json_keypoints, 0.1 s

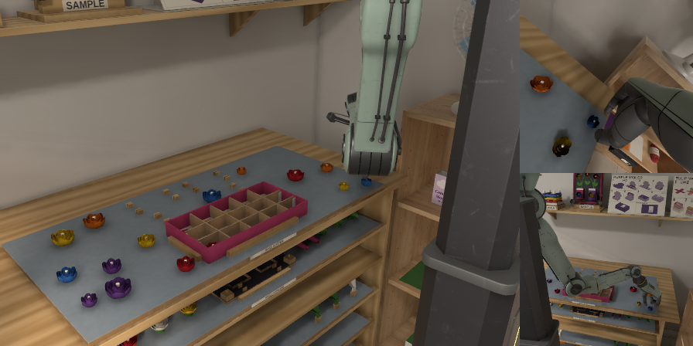R 350 -536 918, 0 0 -100, -2 -100 0, 24, tips 19 26 149, 20 86 150, 8 53 90, -13 48 80. Base. Camera -256 697 1506, 59 -70 -41, -77 -64 0
{"arm": {"points": [350.0, -535.3, 1038.3, 350.9, -513.4, 918.2, 350.0, -557.6, 918.3], "thumb": [19.2, 26.1, 148.9], "index": [19.6, 86.3, 150.0], "middle": [8.1, 52.5, 89.7], "ring": [-13.2, 48.4, 79.6]}, "base": [0.0, 0.0, 0.000]}

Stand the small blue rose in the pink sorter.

{"arm": {"points": [357.9, -537.2, 1019.7, 358.9, -515.5, 899.7, 358.0, -559.5, 899.8], "thumb": [19.3, 25.9, 148.9], "index": [19.8, 86.4, 149.9], "middle": [8.1, 52.4, 89.4], "ring": [-13.3, 48.3, 79.4]}, "base": [0.2, 0.0, 0.000]}
